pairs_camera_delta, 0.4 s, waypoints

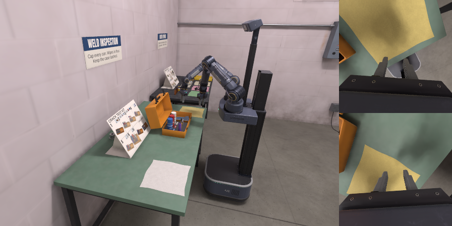R 136 -132 2040, -12 93 34, -34 -36 87, 39. L 327 -90 1953, -3 90 43, 77 -25 58, 39. Base. Camera 804, 2 -92 -40

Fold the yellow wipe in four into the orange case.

R: position x=-3 y=+35 z=+5 rotation rx=+0.7 ry=+25.7 rz=+6.2 | L: position x=+5 y=+24 z=+31 rotation rx=-0.4 ry=-23.3 rz=-11.2 | base forward=+0 left=+0 turn_left=+0.0
